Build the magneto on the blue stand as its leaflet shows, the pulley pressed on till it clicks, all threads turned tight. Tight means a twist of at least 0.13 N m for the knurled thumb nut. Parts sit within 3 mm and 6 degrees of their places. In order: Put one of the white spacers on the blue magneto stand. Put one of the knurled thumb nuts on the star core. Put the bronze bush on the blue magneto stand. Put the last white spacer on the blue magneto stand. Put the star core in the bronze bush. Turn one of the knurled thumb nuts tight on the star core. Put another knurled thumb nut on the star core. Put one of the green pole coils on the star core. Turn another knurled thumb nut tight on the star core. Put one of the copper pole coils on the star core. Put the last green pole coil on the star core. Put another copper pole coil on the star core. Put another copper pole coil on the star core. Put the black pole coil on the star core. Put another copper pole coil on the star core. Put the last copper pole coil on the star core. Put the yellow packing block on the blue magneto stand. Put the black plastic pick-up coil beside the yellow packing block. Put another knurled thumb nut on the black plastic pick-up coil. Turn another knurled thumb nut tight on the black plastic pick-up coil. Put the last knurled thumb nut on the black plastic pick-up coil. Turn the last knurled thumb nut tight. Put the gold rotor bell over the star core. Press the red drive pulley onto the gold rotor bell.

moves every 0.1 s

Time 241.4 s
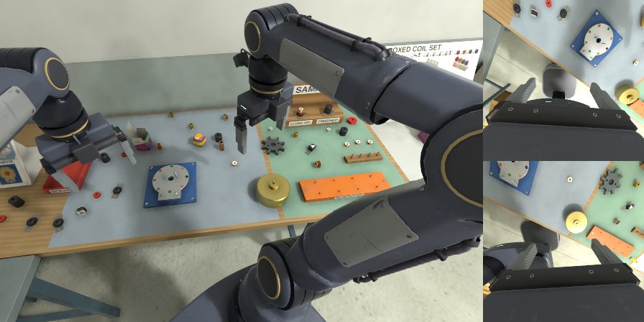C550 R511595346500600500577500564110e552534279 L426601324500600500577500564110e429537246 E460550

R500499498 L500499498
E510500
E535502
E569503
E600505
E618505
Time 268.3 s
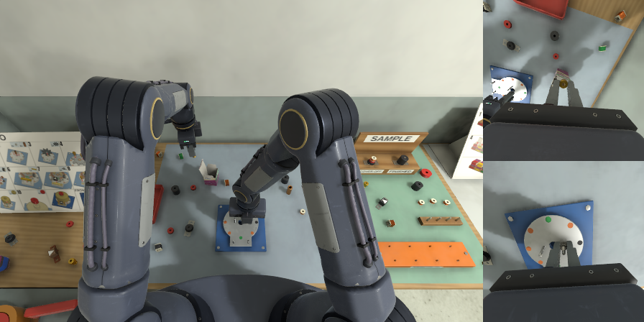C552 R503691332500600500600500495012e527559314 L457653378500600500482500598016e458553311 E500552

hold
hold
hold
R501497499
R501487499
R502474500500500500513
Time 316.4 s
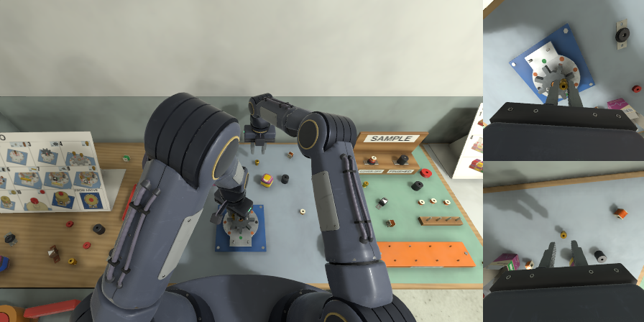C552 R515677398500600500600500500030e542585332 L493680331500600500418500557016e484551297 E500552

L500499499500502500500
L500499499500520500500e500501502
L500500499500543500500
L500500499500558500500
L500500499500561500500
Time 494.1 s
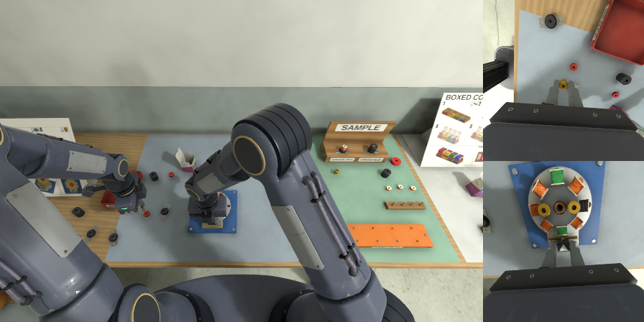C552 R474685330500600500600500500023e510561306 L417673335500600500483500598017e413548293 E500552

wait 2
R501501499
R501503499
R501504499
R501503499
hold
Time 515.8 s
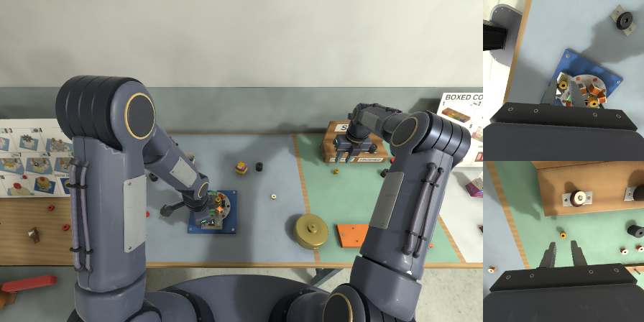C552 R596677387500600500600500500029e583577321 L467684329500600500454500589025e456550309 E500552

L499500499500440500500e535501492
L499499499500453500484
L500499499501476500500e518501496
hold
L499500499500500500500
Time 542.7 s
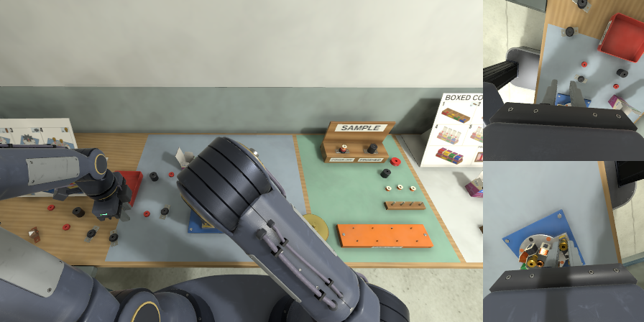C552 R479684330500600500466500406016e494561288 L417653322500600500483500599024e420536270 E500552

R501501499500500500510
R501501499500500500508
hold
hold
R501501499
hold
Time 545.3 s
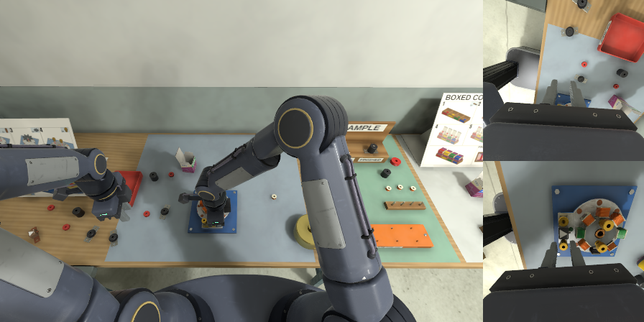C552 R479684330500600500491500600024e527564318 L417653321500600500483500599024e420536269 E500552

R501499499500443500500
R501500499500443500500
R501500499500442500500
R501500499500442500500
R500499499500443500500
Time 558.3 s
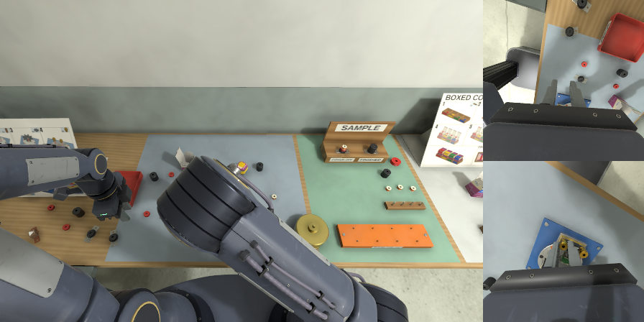C552 R480684330500600500414500449016e489563283 L417653321500600500483500599024e420536270 E500552

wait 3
R501497499
hold
hold
R501497499500500500510
R501497499500500500508
hold
hold
R501499499
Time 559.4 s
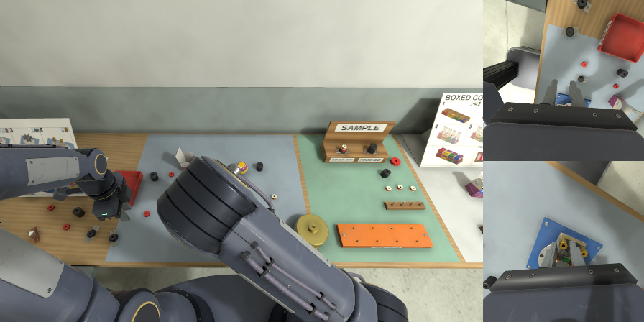C552 R479683330500600500414500449024e489563283 L417653321500600500483500599024e420536270 E500552

hold
R501500499500487500500
R501499499500463500500
R501499499500445500500
R501499500500440500500
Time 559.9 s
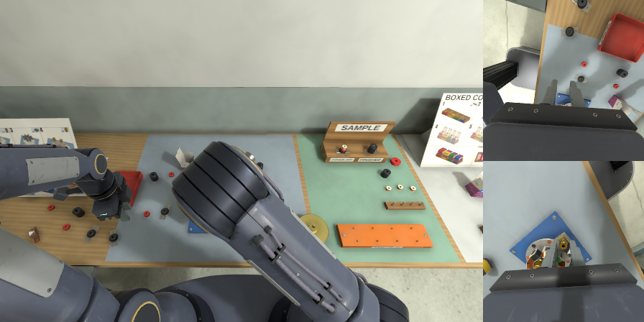C552 R479684330500600500455500411024e493561286 L417653322500600500483500599024e420536270 E500552

R501499500500440500500
R501499499500440500500
R501499499500438500500
R501499499500439500500e522496520
R501499499500439500500
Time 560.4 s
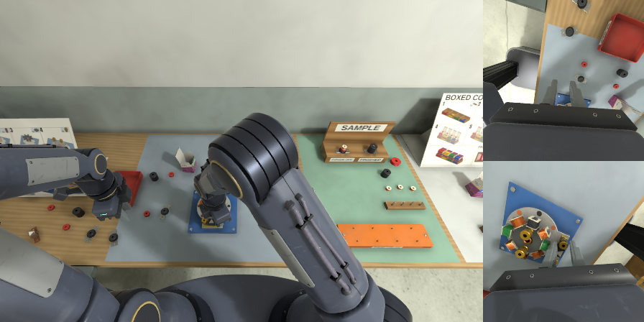C552 R479683330500600500559500419024e503558296 L417653321500600500483500599024e420536270 E500552

R501499499500440500500
R501499499500439500500
R501500499500439500500
R501500499500439500500
R501499499500439500500
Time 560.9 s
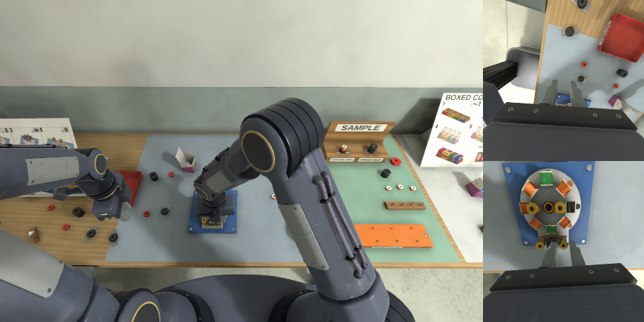C552 R479683330500600500599500516024e513558305 L417653321500600500483500599024e420536270 E500552

R501499499500440500500
R501499499500439500500
R501500499500440500500
R501500499500439500500
R501500499500440500500
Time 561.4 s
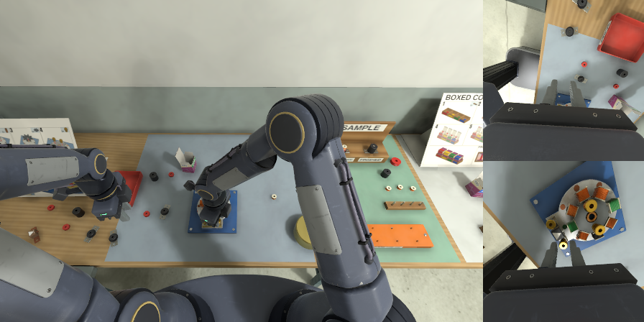C552 R479683330500600500530500595024e523561314 L417653321500600500483500599024e420536269 E500552

R501499499500439500500
R501499499500439500500
R501500499500438500500
R501500499500439500500
R501499499500440500500
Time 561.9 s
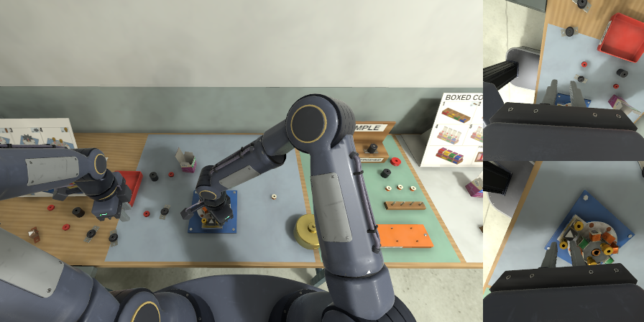C552 R479683330500600500428500569024e532567321 L417653321500600500483500599024e420536269 E500552

R500499499500440500500
R500500499500440500500
R501500499500439501500
R501499499500438501500
R501499499501439500500
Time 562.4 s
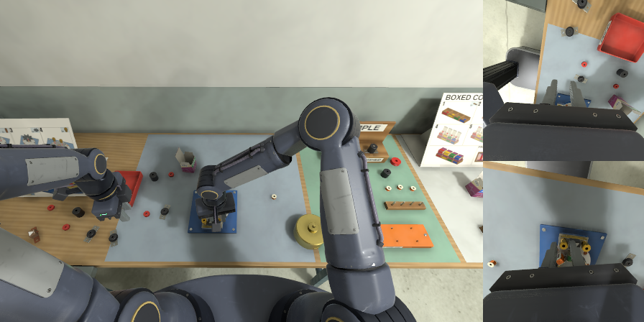C552 R479683330500600500406500467024e539574327 L417653321500600500483500599024e420536269 E500552

R500499499501439500500
R501500499500439500500e512517509
R501500500500439500500
R501500500500452500484
R500499499500475500500
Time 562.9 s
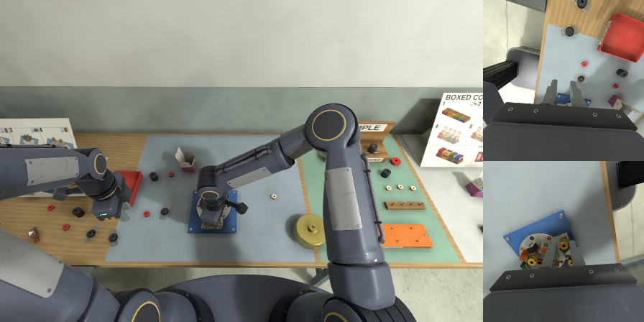C552 R479683330500600500474500404024e544581330 L417653321500600500483500599024e420536269 E500552

hold
hold
hold
hold
R501500499500513500500
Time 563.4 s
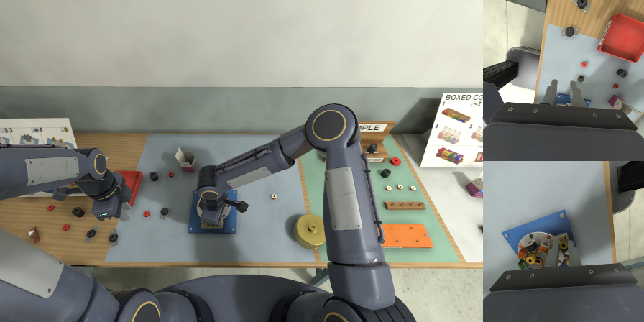C552 R479683330500600500476500403016e544581331 L417653321500600500483500599024e420536269 E500552

R501500499500537500500
R501500499500554501500
R501499499501560500500e492488494
R501499499500561500500
R501499500500561500500
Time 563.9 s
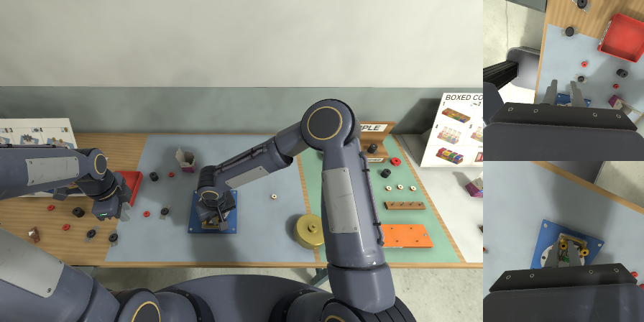C552 R479683329500600500405499468016e541576328 L417653321500600500483500599024e420536269 E500552

R501499500500562500500
R501499500500561500500
R501499500500562499500
R501499500500562499500
R501499499501561499500
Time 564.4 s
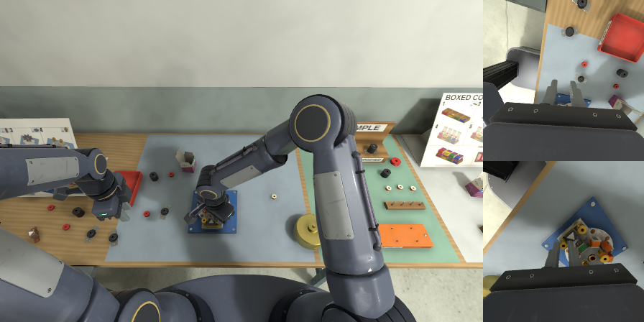C552 R479683330500600499429500571016e534569323 L417653321500600500483500599024e420536270 E500552

R501499499501562500500
R501499499500560500500
R501499499500560500500
R501499499500561500500
R501499499500561500500
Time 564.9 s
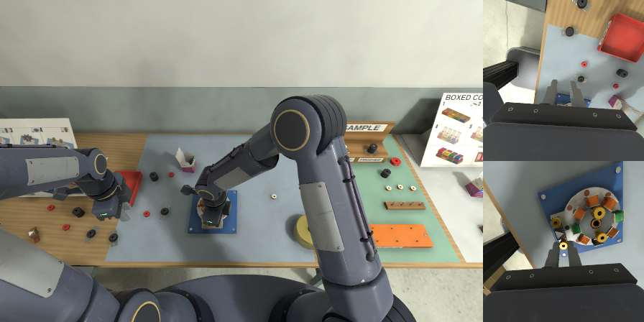C552 R479683330499600500532500595015e525562315 L417653321500600500483500599024e420536270 E500552

R501499499500561500500
R501499499500560500500
R501499499500560500500
R501499499500561500500e484496486
R501499499500562500500
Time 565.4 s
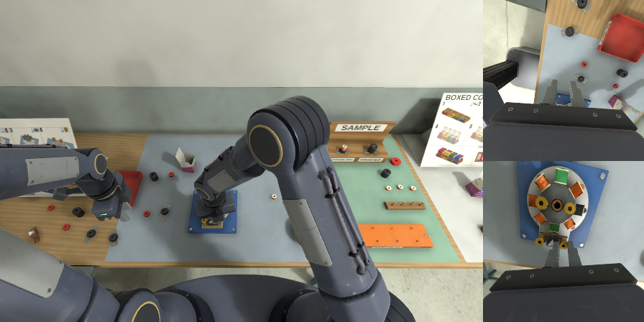C552 R479683330500600500597500526015e515558307 L417653321500600500483500599024e420536270 E500552

R501499499500562500500
R501499499500561500500
R501499499500561500500
R501499499500561500500
R501499499500561500500
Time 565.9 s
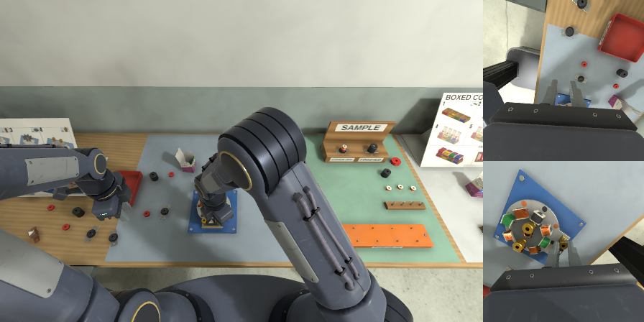C552 R479683330500600500557500418015e505557298 L417653321500600500483500599024e420535269 E500552

R501499499500561500500
R501498499500560500500
R501498499500562500500
R500498499500562500500
R500498499500561499500
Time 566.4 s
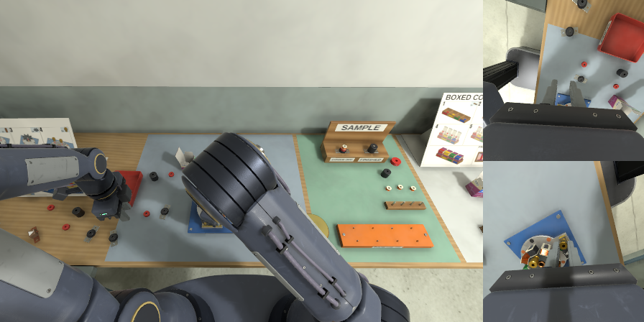C552 R480683329499600500462500407015e495559289 L417653321500600500483500599024e420536269 E500552

R501498499500561499500
R501498500501549500500
R501498500501523500500
hold
R501498500500500500500
hold
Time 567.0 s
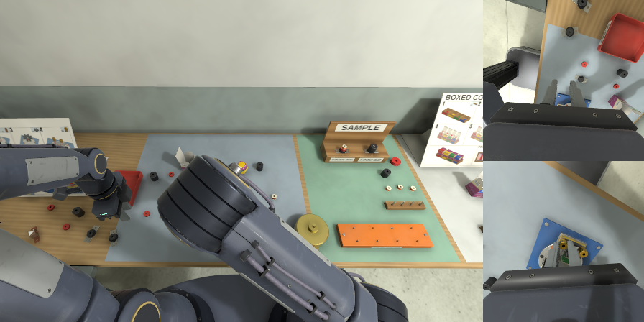C552 R480683330500600500413500450015e489563283 L417653321500600500483500599024e420536270 E500552

R501498500500500500510
R501498500501500500509
hold
hold
R501500498500488500500
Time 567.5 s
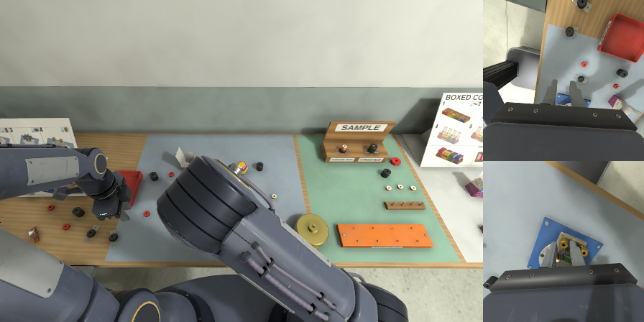C552 R479683330500600500414500449024e489562282 L417653322500600500483500599024e420536270 E500552

R501501498500467500500
R501501499500451500500
R501501500500446500500
R501500500500446500500
R501499499500445500500
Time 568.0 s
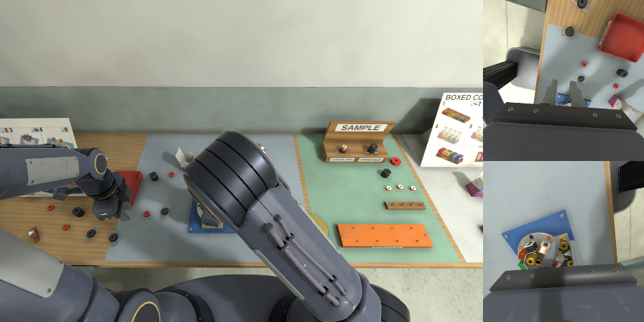C552 R480684330500600500485500401024e496559290 L417653321500600500483500599024e420536270 E500552

R500499499500446500500
R501499499500447500500
R501499499500447500500
R501499499500446500500
R501500499500446500500
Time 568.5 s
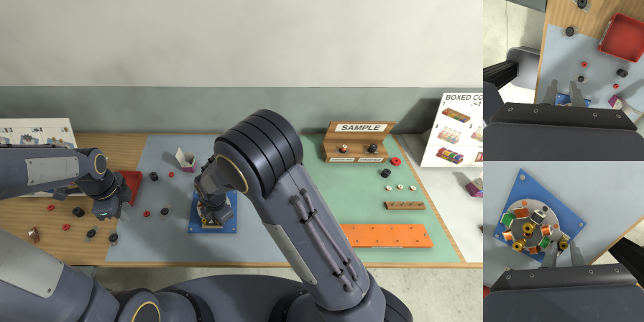C552 R479683330500600500574500432024e504558298 L417653321500600500483500599024e420536269 E500552

R501500499500447500500
R501499499500446500500
R501499499500445500500
R501499499500446500500
R501500499500446500500
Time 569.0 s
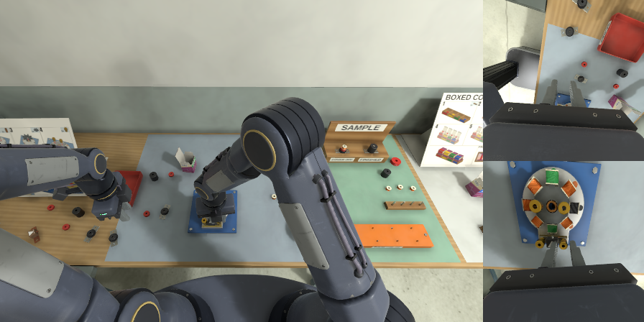C552 R479684330500600500599500514024e513558305 L417653321500600500483500599024e420536269 E500552

R501499499500458500484
R501499499500478500500
hold
hold
hold
hold
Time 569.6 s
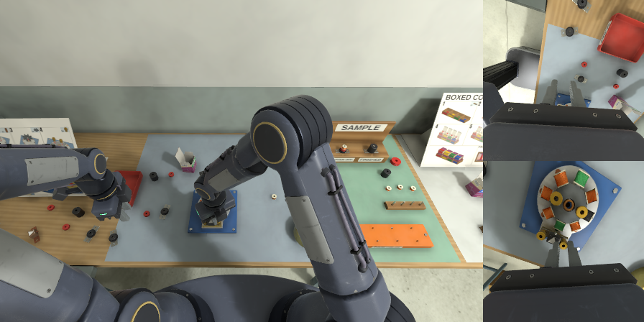C552 R479683330500600500586500550016e517559308 L417653321500600500483500599024e420536269 E500552

R501500499500513500500
R501500499500536500500
R501500499500554500500
R501500499500560500500
R501500499500560500500
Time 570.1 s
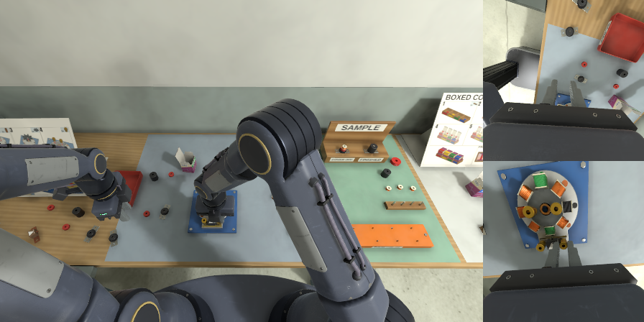C552 R479683330500600500600500497015e511558303 L417653321500600500483500599024e420536269 E500552

R501500499500561500500
R501500499500560500500
R501500499500560500500
R501500499500560500500e481503484
R500500499500561499500
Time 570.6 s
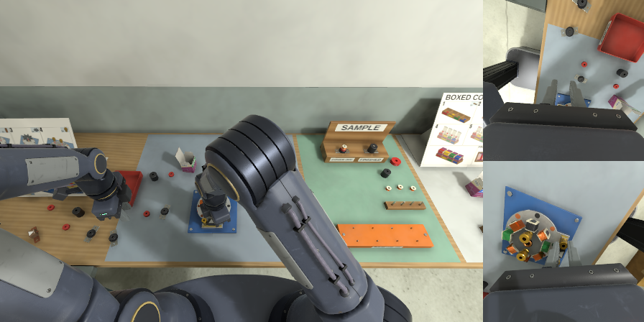C552 R479684330499600500534500406015e501558294 L417653321500600500483500599024e420536270 E500552

R500500499500548499500
R500500500501524500500
hold
hold
R501499500500517500500
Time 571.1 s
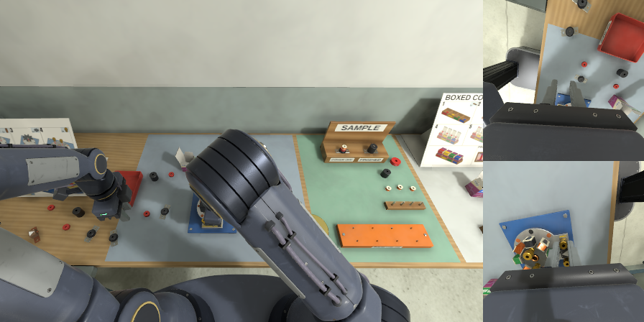C552 R479684330500600500491500400016e496559290 L417653322500600500483500599024e420536270 E500552

R501499500500531500500
R501499499500526500500
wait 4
R501500500
hold
hold
